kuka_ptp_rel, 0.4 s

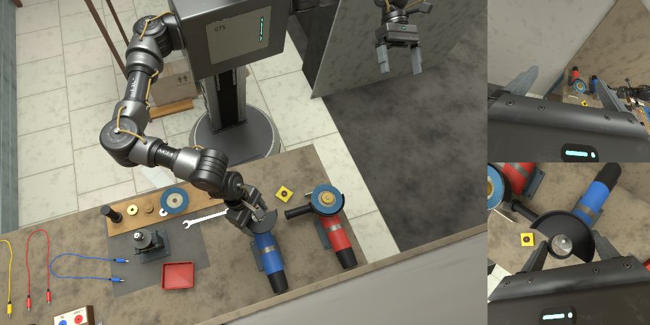R joints 93 30 -87 83 -69 -4 -77, 671 -167 942, 34 29 -89, 64 -77 -1, 82. L joints 124 77 -82 143 -67 -17 -17, 493 340 1189, 89 -25 -37, -14 -94 31, 110. Torso joints 667. Base. Camera 877 -285 1873, -39 15 -91, 38 92 -1

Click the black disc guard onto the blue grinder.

R: PTP_REL {A1 -0.14, A2 -0.78, A3 -0.21, A4 -1.56, A5 0.30, A6 0.19, A7 -0.78}
R: GRIP(65.0)
L: PTP_REL {A1 -0.18, A2 0.14, A3 -0.06, A4 -0.19, A5 0.23, A6 -0.02, A7 -0.35}
